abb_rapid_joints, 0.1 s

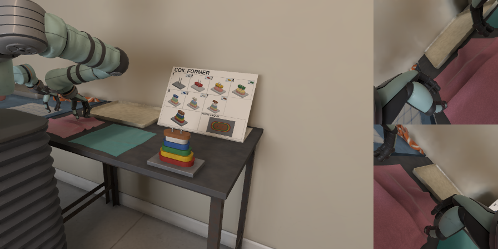R joints 78 19 -91 100 64 -101 138, 429 50 61, 0 0 -100, 100 0 0, 26, tips 13 20 104, 18 59 106, 3 59 105. L joints 25 58 -41 125 48 -87 88, 424 233 61, 0 0 -100, -100 0 0, 25, tips 13 -21 104, 18 -58 105, 4 -58 105. Torso joints 266. Base. Camera -290 -825 407, 85 41 -34, 45 -89 3
T_ROB_R: MoveAbsJ [78.3,19.5,-90.6,100.5,64.5,-101.3,138.5], vmax, fine, tool0;
T_ROB_R: g_MoveTo 26.3;
T_ROB_R: Set_thumb [12.6,20.1,104.3];
T_ROB_R: Set_index [17.9,59.1,105.5];
T_ROB_R: Set_middle [3.2,59.0,105.0];
T_ROB_L: MoveAbsJ [24.6,57.9,-41.2,125.5,47.5,-87.1,87.9], vmax, fine, tool0;
T_ROB_L: g_MoveTo 24.9;
T_ROB_L: Set_thumb [13.0,-20.9,104.2];
T_ROB_L: Set_index [17.8,-58.5,105.4];
T_ROB_L: Set_middle [3.7,-58.4,105.3];
Set_torso [266.1];
Set_base [0.0,0.0,0.0];

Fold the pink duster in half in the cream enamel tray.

T_ROB_R: MoveAbsJ [78.3,19.6,-90.3,99.4,63.7,-100.1,137.1], vmax, fine, tool0;
T_ROB_R: g_MoveTo 40.7;
T_ROB_R: Set_thumb [12.6,12.8,104.3];
T_ROB_R: Set_index [17.9,66.2,105.5];
T_ROB_R: Set_middle [3.2,66.3,105.1];
T_ROB_L: MoveAbsJ [25.1,57.6,-41.1,124.5,47.4,-86.5,87.2], vmax, fine, tool0;
T_ROB_L: g_MoveTo 40.7;
T_ROB_L: Set_thumb [13.0,-12.8,104.1];
T_ROB_L: Set_index [17.8,-66.3,105.3];
T_ROB_L: Set_middle [3.7,-66.3,105.2];
